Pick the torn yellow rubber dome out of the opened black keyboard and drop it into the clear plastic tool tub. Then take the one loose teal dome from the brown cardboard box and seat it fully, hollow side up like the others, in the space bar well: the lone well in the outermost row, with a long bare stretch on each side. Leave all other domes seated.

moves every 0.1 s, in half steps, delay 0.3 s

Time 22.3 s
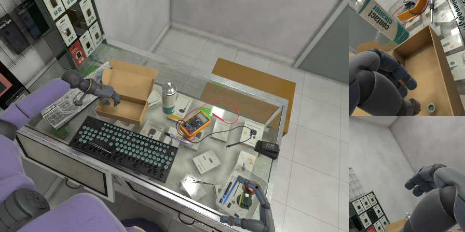C560 R536632266414512550543464583082t517489604i526592607m507592607e550698185 L431699378505600508401506487014t517474605i526445607m507445607e360655317

L491514495501484502500
L488522496501490502500
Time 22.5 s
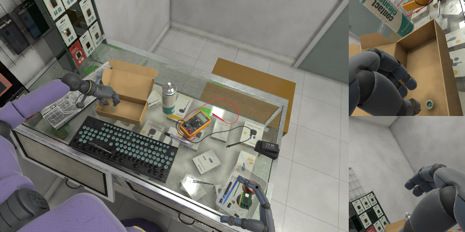C560 R537632266414512550543464583082t517489604i526592607m507592607e550698185 L430700378502600509404504474014t517474605i526445607m507445607e358651316

L490524498
L497522497
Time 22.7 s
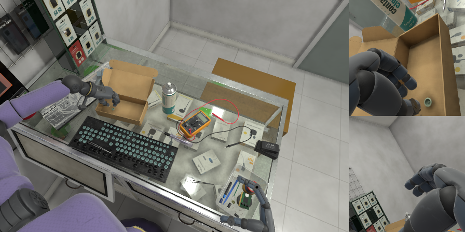C560 R537632266414512550543464583082t517489604i526592607m507592607e550698185 L430701378500600509406503467014t517474605i526445607m507445607e357648316

L498514494
hold
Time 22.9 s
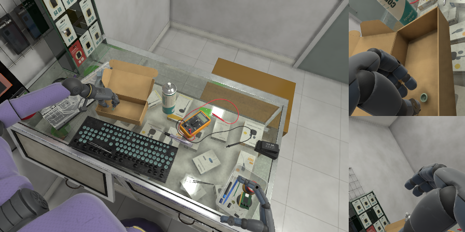C560 R536632266414512550543464583082t517489604i526592607m507592607e550698185 L429704378499600509407502464014t517474605i526445607m507445607e357646316

hold
hold
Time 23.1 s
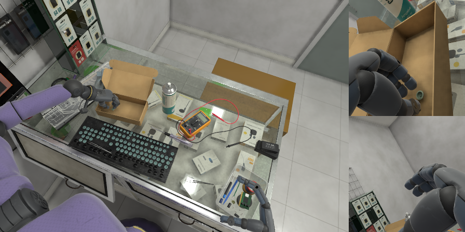C560 R536632266414512550543464583082t517489604i526592607m507592607e550698185 L429707378499600509407502464014t517474605i526445607m507445607e357648316

hold
hold
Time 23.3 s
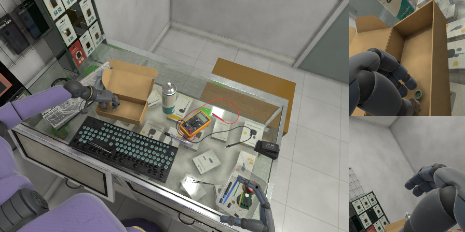C560 R536632266414512550543464583082t517489604i526592607m507592607e550698185 L429707378499600509407502464014t517474605i526445607m507445607e357648315

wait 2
L495500498
L494504500
L496506500
L498504496
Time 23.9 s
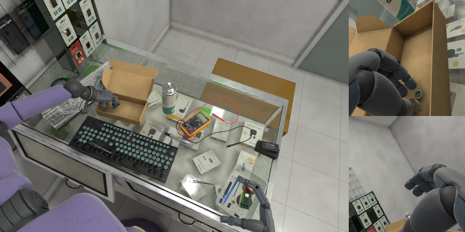C560 R536632266414512550543464583082t517489604i526592607m507592607e550698185 L428707378499600509407502464014t517474605i526445607m507445607e357648315

L498502496
L498502496
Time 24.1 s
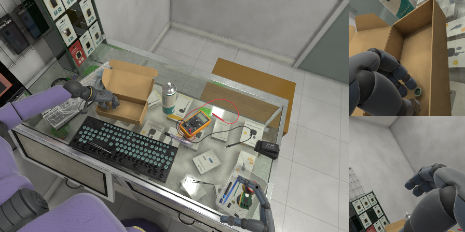C560 R536632266414512550543464583082t517489604i526592607m507592607e550698185 L428708378499600509407502464014t517474605i526445607m507445607e357649315

hold
L498500496
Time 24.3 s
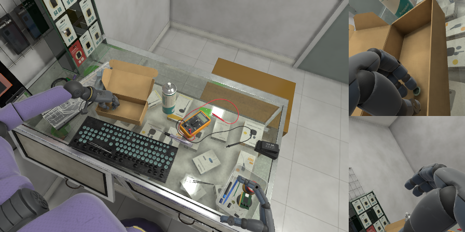C560 R536632266414512550543464583082t517489604i526592607m507592607e550698185 L428709378499600509407502464014t517474605i526445607m507445607e357649315

hold
hold
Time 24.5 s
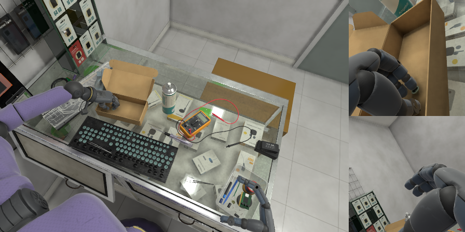C560 R536632266414512550543464583082t517489604i526592607m507592607e550698185 L428709378499600509407502464014t517474605i526445607m507445607e357650315

hold
hold
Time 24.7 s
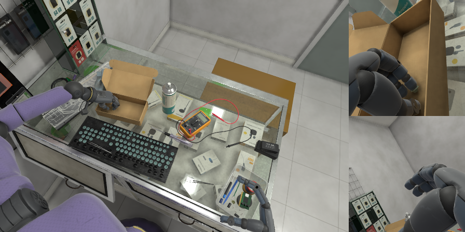C560 R536632266414512550543464583082t517489604i526592607m507592607e550698185 L428710378499600509407502464014t517474605i526445607m507445607e357650315

hold
Lt500495500i500505500m500505500
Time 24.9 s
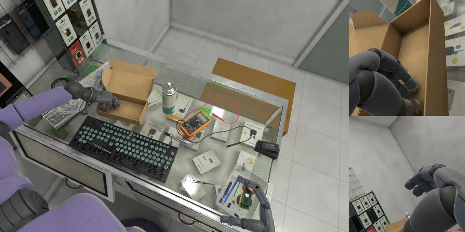C560 R536632266414512550543464583082t517489604i526592607m507592607e550698185 L428710378499600509407502464014t517474605i526445607m507445607e357650315

hold
Li500505500m500505500
Lt500496500i500505500m500505500
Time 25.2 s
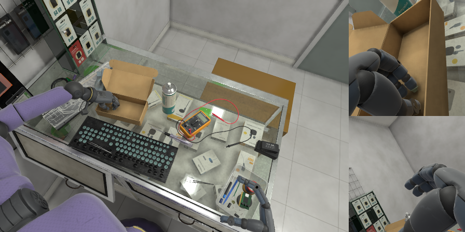C560 R536632266414512550543464583082t517489604i526592607m507592607e550698185 L428710378499600509407502464014t517474605i526445607m507445607e357650315

Lt500496500i500505500m500505500
Lt500496500i500505500m500505500
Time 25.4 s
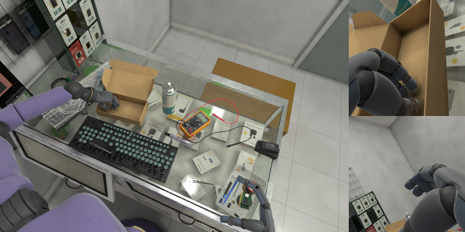C560 R536632266414512550543464583082t517489604i526592607m507592607e550698185 L428710378499600509407502464008t517471606i526448607m507448607e357650315

Lt500496500i500504500m500504500
Lt500499499i500501499m500500499
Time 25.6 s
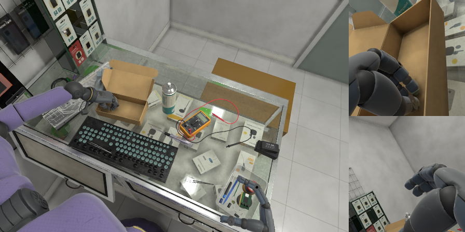C560 R536632266414512550543464583082t517489604i526592607m507592607e550698185 L428710378499600509407502464003t517469605i526450607m507450607e357650315

hold
hold
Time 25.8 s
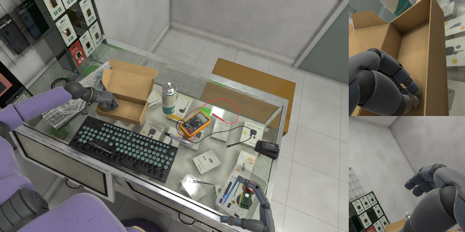C560 R536632266414512550543464583082t517489604i526592607m507592607e550698185 L428710378499600509407502464000t517468606i526453607m507453607e357650315

Lt501498500i500502500m500502500
L498490496
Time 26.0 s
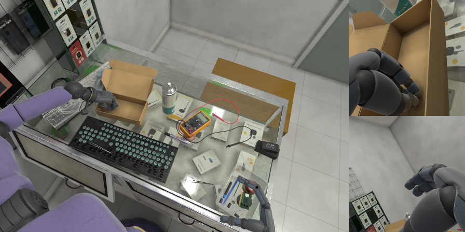C560 R537632266414512550543464583082t517489604i526592607m507592607e550698185 L428710378499600509407502464000t516467606i526454607m507454607e357650315

L500480494
L499472492501500497500
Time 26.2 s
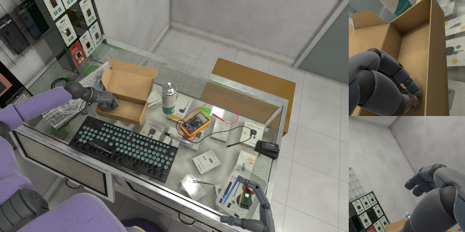C560 R536632266414512550543464583082t517489604i526592607m507592607e550698185 L428710378499600509407502464000t516467605i526454606m507454606e357650315

L498468490503500492500
Re501500502 L501462487505502485500e501404502
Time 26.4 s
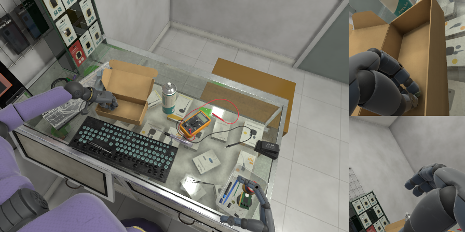C560 R536632266414512550543464583082t517489604i526592607m507592607e550698185 L428709378499600509407502464000t517467605i526455607m507455607e357650315

L502454484506500482500e499416492
L500450485508498482500e491446484
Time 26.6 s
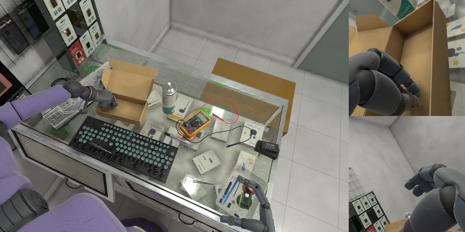C560 R536632266414512550543464583082t517489604i526592607m507592607e550698185 L428707378500600509407503464000t517467606i526455607m507455607e357646315

L499456483506498482500e486470482
L499470487504500488500e488488486
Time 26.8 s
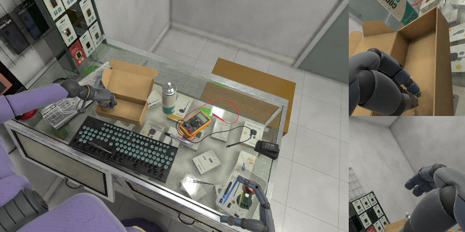C560 R536632266414512550543464583082t517489604i526592607m507592607e550698185 L428703377505599511407508465000t517467606i526455607m507455607e357635316

Le496498495
L500496496501500497500
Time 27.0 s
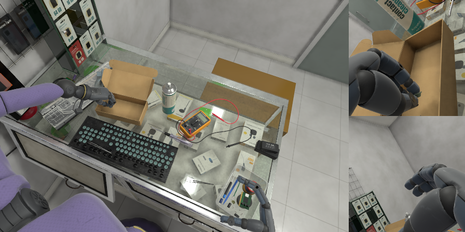C560 R537632266414512550543463583082t517489604i526592607m507592607e550698185 L429698376511598514408515464000t517467606i526455607m507455607e356628314

hold
L498496496
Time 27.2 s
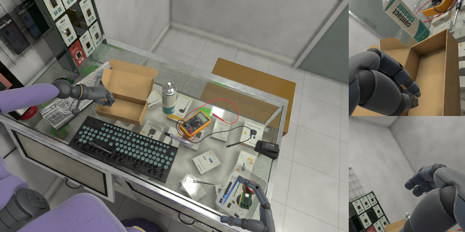C560 R536632266414512550543463583082t517489604i526592607m507592607e550698185 L429695375515598515409520464000t517467606i526455607m507455607e355626312

hold
L504496488500504500500
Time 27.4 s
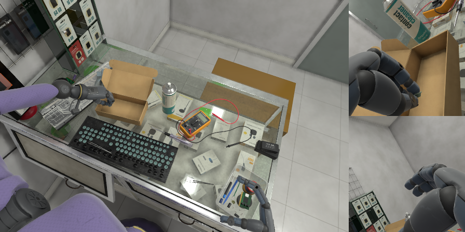C560 R536632266414512550543464583082t517489604i526592607m507592607e550698185 L429695375516597516409521465000t517467606i526455607m507455607e354626312

L513494469498508496500
L520490450498512494500
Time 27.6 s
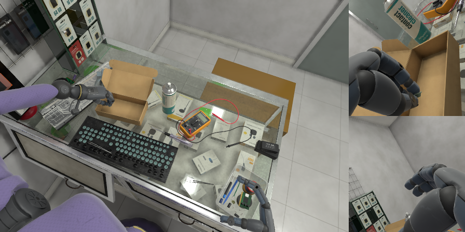C560 R536632266414512550543463583082t517489604i526592607m507592607e550698185 L429694375517597516409522465000t517467606i526455607m507455607e354626312

L526486439497516493500
L532486432497518493500
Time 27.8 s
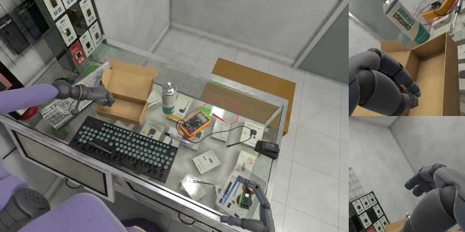C560 R536632266414512550543464583082t517489604i526592607m507592607e550698185 L430694373518597515408522466000t517467606i526455607m507455607e354626312

L536486424496520491500
L539488417495524489500
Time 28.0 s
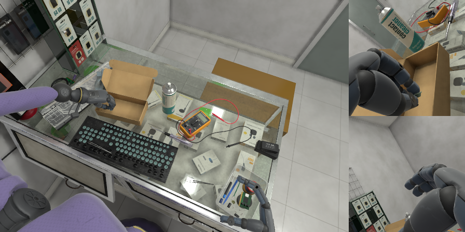C560 R536632266414512550543464583082t517489604i526592607m507592607e550698185 L432694369520597514408523469000t517467606i526455607m507455607e353626311

L541490411497526488500
L542496409495526489500
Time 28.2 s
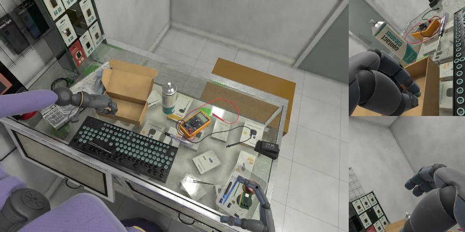C560 R536632266414512550543463583082t517489604i526592607m507592607e550698185 L435693362523597512407526475000t517467606i526455607m507455607e352625310

L543502411495524489500
L544510412496522491500
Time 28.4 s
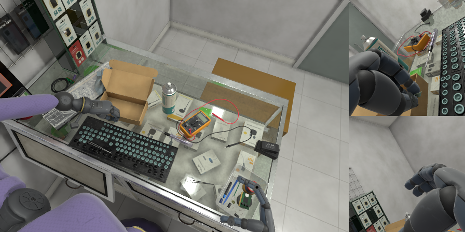C560 R537632266414512550543464583082t517489604i526592607m507592607e550698185 L440691354528596508406529483000t517467606i526455607m507455607e351626308

L542516415496520491500
L538520419497518493500
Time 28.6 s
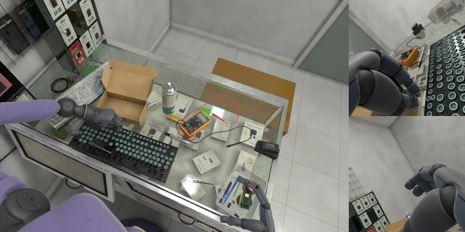C560 R537632266414512550543464583082t517489604i526592607m507592607e550698185 L446691342534594502406534493000t517467606i526455607m507455607e351627308

L534522427497516493500
L528522438498514494500
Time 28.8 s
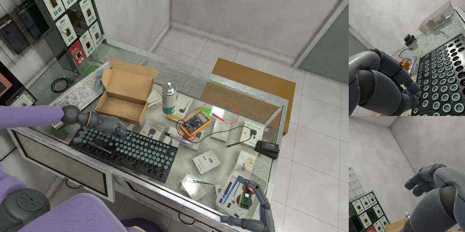C560 R537632266414512550543464583082t517489604i526592607m507592607e550698185 L449692335536593500407536499000t517467606i526455607m507455607e351630309

L525520446498512494500
L520514455498510496500
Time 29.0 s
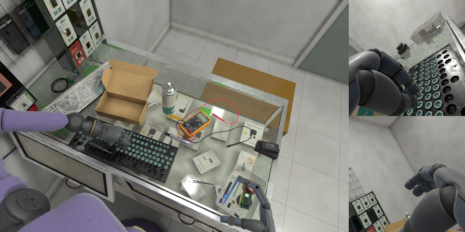C560 R537632266414512550543464583082t517489604i526592607m507592607e550698185 L455695324539592495408539506000t517467606i526455607m507455607e352633311

L515512463498508496500
L511506476
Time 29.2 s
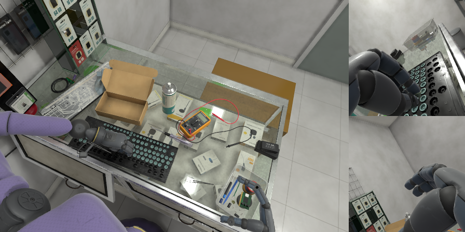C560 R537632266414512550543464583082t517489604i526592607m507592607e550698185 L458698318541591492410541510000t517467606i526455607m507455607e353636313

L505502487
L500498496
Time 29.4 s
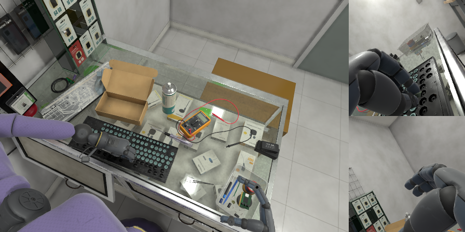C560 R537632266414512550543464583082t517489604i526592607m507592607e550698185 L460700313542590490411543513000t517467606i526455607m507455607e355640314

hold
hold
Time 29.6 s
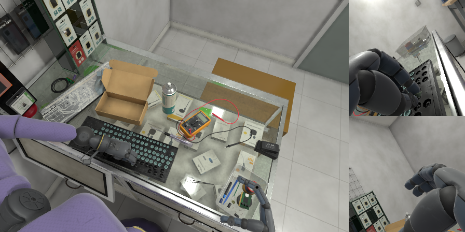C560 R537632266414512550543464583082t517489604i526592607m507592607e550698185 L461700311542590489411544514000t517467606i526455607m507455607e355642315

hold
hold
L498498501
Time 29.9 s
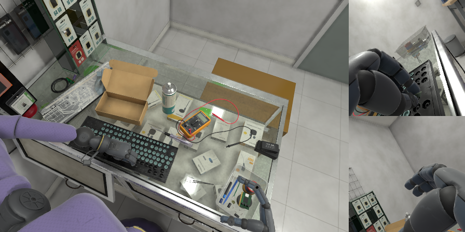C560 R537632266414512550543464583082t517489604i526592607m507592607e550698185 L461700311543590489411544514000t517467606i526455607m507455607e355642315

hold
hold
hold
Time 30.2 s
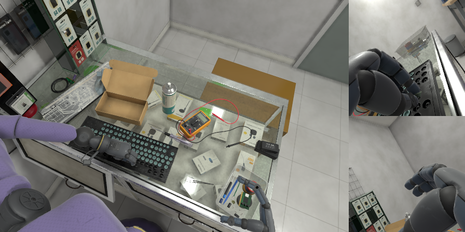C560 R537632266414512550543464583082t517489604i526592607m507592607e550698185 L461700311543590489411544514000t517467606i526455607m507455607e355642315

L505506496
L509512496
L507514497
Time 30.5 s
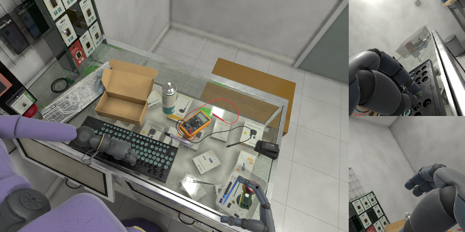C560 R537632266414512550543464583082t517489604i526592607m507592607e550698185 L461701312542590489411544514000t517467606i526455607m507455607e355642315

L506512498
L503512497
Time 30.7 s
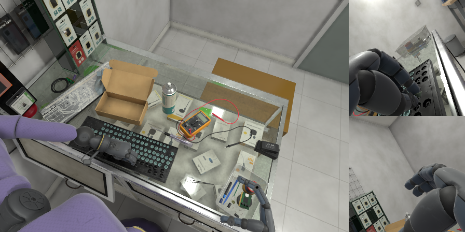C560 R537632266414512550543464583082t517489604i526592607m507592607e550698185 L462701311543590490411544514000t517467606i526455607m507455607e356643315

L501508497500502500500
L499504498
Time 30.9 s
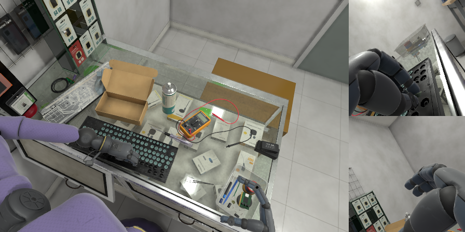C560 R537632266414512550543464583082t517489604i526592607m507592607e550698185 L463703311543590489411544514000t517467606i526455607m507455607e357645315

hold
hold
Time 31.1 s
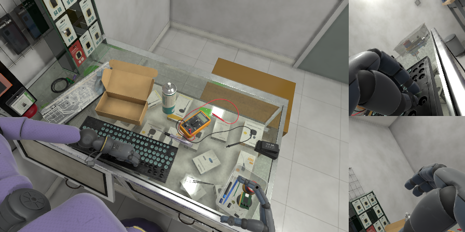C560 R537632266414512550543464583082t517489604i526592607m507592607e550698185 L464704311543590489411544514000t517467606i526455607m507455607e357646316

hold
hold
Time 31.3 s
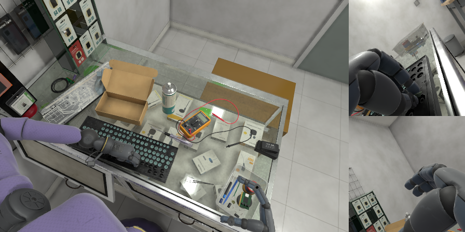C560 R537632266414512550543464583082t517489604i526592607m507592607e550698185 L464705311542590489411544514000t517467606i526455607m507455607e357647316

L498496501
hold
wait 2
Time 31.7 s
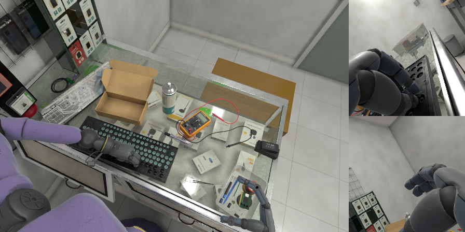C560 R537632266414512550543464583082t517489604i526592607m507592607e550698185 L464705311542590489411544514000t517466606i526455607m507455607e357647316

L499496498t501499500m500501500
L499494498t500499500i500501500m500501500
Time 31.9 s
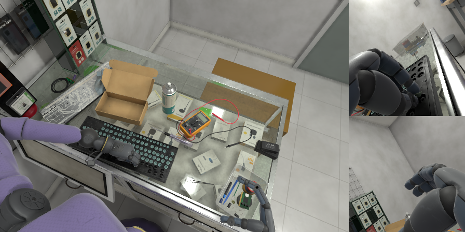C560 R537632266414512550543464583082t517489604i526592607m507592607e550698185 L464705311542590489411544515000t517466606i526455607m507455607e357647316

Lt500502500i500498500m500498500
L498494496t500504500i500495500m500495500
Lt500505500
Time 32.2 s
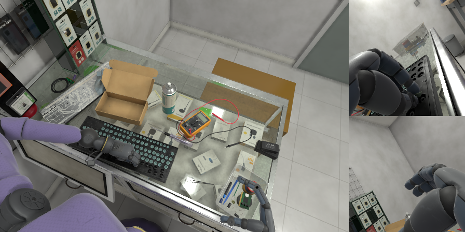C560 R537632266414512550543464583082t517489604i526592607m507592607e550698185 L464705312542590489411544514000t517467606i526455607m507455607e357647316

L499494498t500503500i500495500m500495500
L499490498t500501500i500498500m500498500
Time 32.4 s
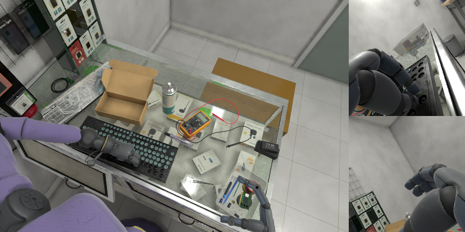C560 R537632266414512550543464583082t517489604i526592607m507592607e550698185 L464705312542590489411544514000t516467606i526455607m507455607e357647316

L497482499
L496474500
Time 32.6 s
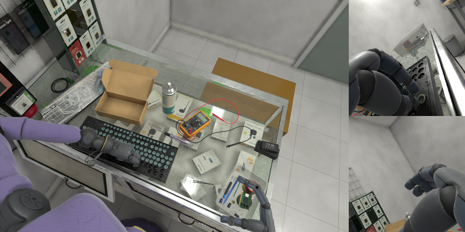C560 R537632266414512550543464583082t517489604i526592607m507592607e550698185 L464704311542590489411544515003t516470606i526451607m507451607e357647316

L493468503
L488462507
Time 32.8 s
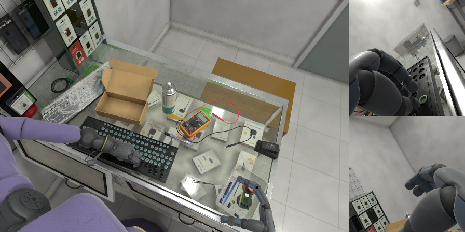C560 R537632266414512550543464583082t517489604i526592607m507592607e550698185 L464704311542590489411544515006t516471606i526449607m507449607e357646316

L485456511
L483454511
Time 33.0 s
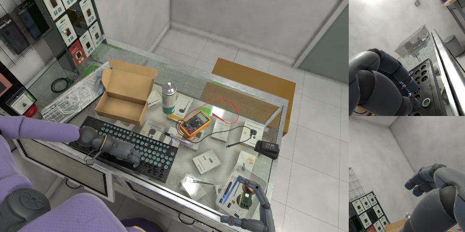C560 R537632266414512550543464583082t517489604i526592607m507592607e550698185 L463701312543590489411544514006t516471606i526449607m507449607e357645315

L485458511
L492474506
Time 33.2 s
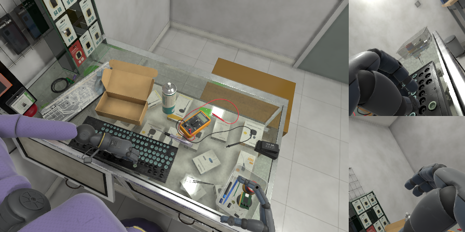C560 R537632266414512550543464583082t517489604i526592607m507592607e550698185 L462697313542590489411544514006t516471606i526449607m507449607e355641315

hold
L499496498
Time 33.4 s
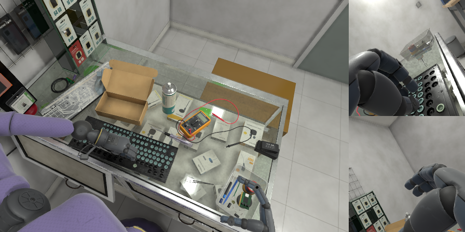C560 R537632266414512550543464583082t517489604i526592607m507592607e550698185 L460693314542590489411544515006t516471606i526449607m507449607e354637313

hold
L497494497t500505500i500495500m500495500
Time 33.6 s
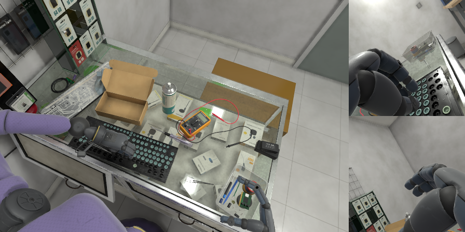C560 R537632266414512550543463583082t517489604i526592607m507592607e550698185 L460690315542590489411544515006t516471606i526449607m507449607e353635312

L493480499t500517500i500483500m500483500
L489460500
